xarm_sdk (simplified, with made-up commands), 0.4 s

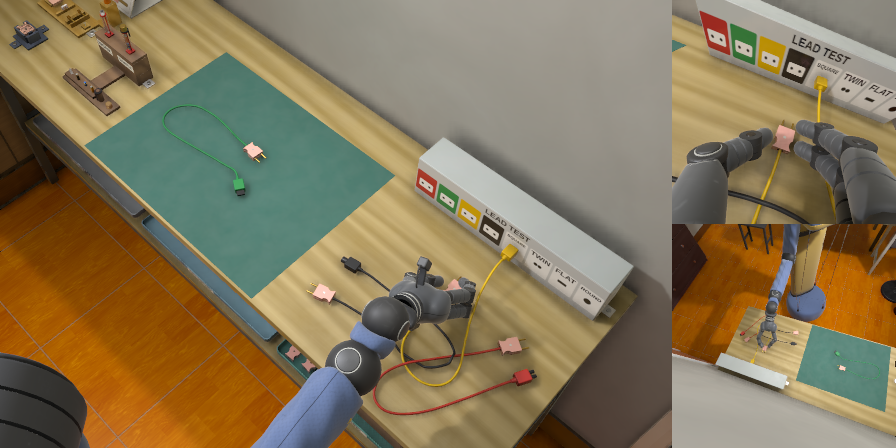R 589 -729 43, 58 -52 -62, -51 -83 21, 28, tips 0 -26 177, 15 25 178, -15 25 178. Base. Camera -94 -513 1261, 56 0 -83, 0 -100 0
arm.set_servo_cartesian([589.3, -729.0, 42.9, 161.1, -48.7, -17.0])
arm.set_gripper_position(158)
arm.move_thumb(0.0, -26.1, 176.8)
arm.move_index(15.2, 24.6, 178.1)
arm.move_middle(-15.2, 24.6, 177.9)
base.move(0.0, 0.0, 0.0)

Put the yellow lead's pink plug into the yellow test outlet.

arm.set_servo_cartesian([593.2, -735.8, 24.9, 161.1, -48.7, -17.3])
arm.set_gripper_position(159)
arm.move_thumb(0.0, -26.4, 177.1)
arm.move_index(15.2, 25.0, 178.2)
arm.move_middle(-15.2, 25.1, 177.7)
